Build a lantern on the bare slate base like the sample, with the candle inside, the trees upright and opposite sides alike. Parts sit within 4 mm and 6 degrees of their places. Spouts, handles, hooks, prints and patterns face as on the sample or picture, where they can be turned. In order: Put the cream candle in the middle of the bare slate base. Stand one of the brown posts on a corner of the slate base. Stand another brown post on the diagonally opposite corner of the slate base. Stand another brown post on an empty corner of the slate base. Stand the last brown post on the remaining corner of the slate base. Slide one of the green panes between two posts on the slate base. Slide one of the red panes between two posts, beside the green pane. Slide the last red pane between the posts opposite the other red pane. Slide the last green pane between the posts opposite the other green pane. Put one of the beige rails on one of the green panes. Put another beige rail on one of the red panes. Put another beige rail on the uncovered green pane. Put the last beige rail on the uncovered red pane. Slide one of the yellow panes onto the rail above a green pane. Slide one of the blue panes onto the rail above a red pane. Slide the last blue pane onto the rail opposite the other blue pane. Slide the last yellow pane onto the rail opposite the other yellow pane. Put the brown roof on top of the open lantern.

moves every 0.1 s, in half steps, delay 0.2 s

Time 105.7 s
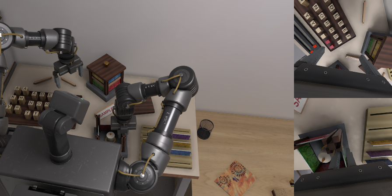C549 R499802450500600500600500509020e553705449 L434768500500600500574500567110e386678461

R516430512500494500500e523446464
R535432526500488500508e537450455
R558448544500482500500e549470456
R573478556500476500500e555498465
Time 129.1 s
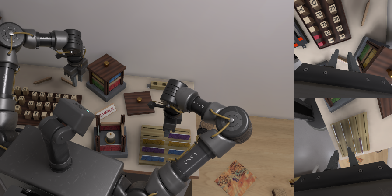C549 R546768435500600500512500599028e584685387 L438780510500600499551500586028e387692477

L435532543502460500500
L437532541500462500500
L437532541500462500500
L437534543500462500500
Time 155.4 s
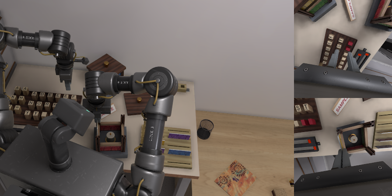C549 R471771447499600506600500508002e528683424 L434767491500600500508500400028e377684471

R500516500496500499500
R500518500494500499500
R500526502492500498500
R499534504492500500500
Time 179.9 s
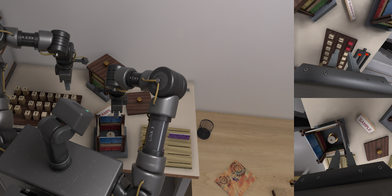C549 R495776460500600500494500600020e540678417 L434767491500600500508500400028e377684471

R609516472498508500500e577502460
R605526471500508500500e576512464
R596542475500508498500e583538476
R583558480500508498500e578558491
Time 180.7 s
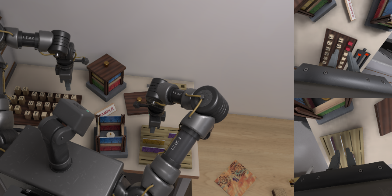C549 R534791450500600500505500600020e571692410 L434767491500600500508500400028e377684471

R502536498
R500516498
hold
hold
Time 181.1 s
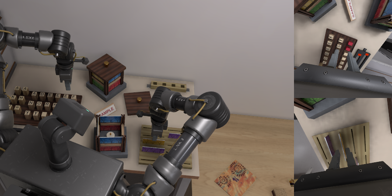C549 R536802450500600500505500600020e573699412 L434768491500600500508500400028e377684471

hold
hold
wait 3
R498514502e505520507
R500530502e509540512
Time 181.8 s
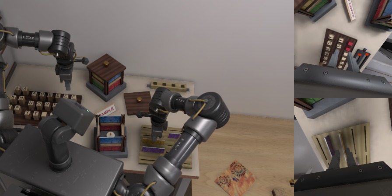C549 R536802450500600500505500600020e573699412 L434767491500600500508500400028e377684471

R502538500e509542512
R502534500
R500520498
hold
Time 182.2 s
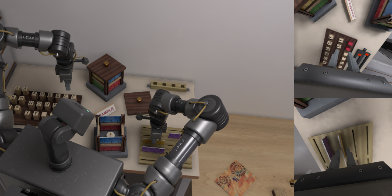C549 R536808450500600500506500600020e575706414 L434768491500600500508500400028e377684471

hold
R500500500500500500480
R500500500
hold
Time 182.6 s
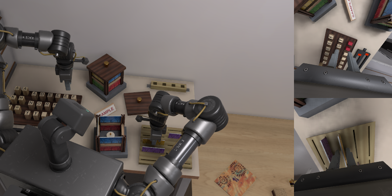C549 R536809450500600500505500600019e575707415 L434767491500600500508500400028e377684471

hold
R500496500
R500478500
R498456500
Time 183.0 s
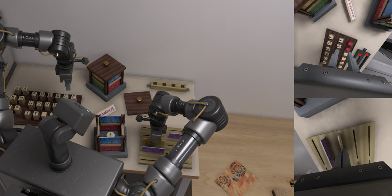C549 R536809450500600500505500600002e575706415 L434767491500600500508500400028e377684471

R494432501500506500500
R485418501500516500500
R478420499500526500500
R469436499500534500500
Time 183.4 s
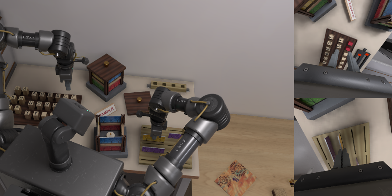C549 R535797450500600501510500599002e574698411 L434767491500600500508500400028e377684471

R465452500500538500500
R465464500502538500500
R467470501502538500500
R466472498502538500500e479478503
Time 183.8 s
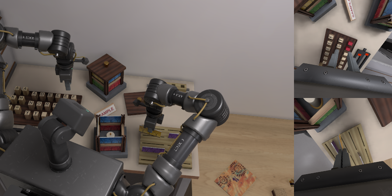C549 R528786450500600501535499594002e570692410 L434768491500600500508500400028e377684471

R465472500502536502500e477478503
R465472500502536502500
R465474500502538502500
R466474498502538500500
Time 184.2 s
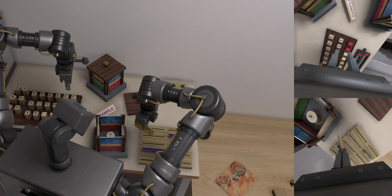C549 R521780450499600503559498581002e566688411 L434768491500600500508500400028e377684471

R466472498502538500500
R466472498500538502500
R465472500502540502500
R465474500502540502500
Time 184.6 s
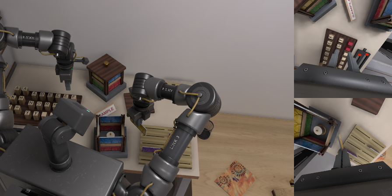C549 R514774449500600504579498562002e562685412 L434767491500600500508500400028e377684471

R465474500502538502500
R465472500502538502500
R467474501502536502500
R467480499502536502500
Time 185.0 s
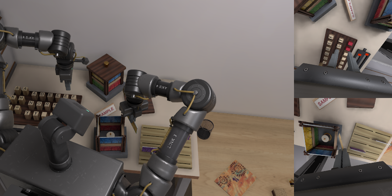C549 R507769450499600505593499537002e557682413 L434768491500600500508500400028e377684471

R471490500500532502500
R475502501500528502500e477496509
R484518500500518500500e485506513
R490528500502512500500e493514515
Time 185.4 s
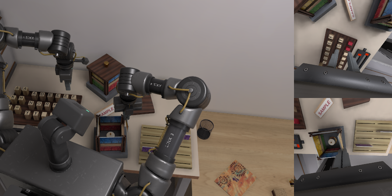C549 R501766450499600505599500515002e553681414 L434767491500600500508500400028e377684471

R496522499
hold
hold
hold
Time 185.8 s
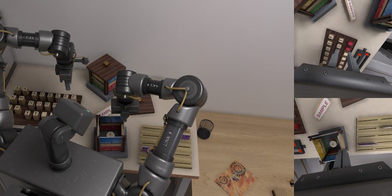C549 R499770450499600506600500509002e552683416 L434768491500600500508500400028e377684471

hold
R500506500
R502514500500502500500
R502516498
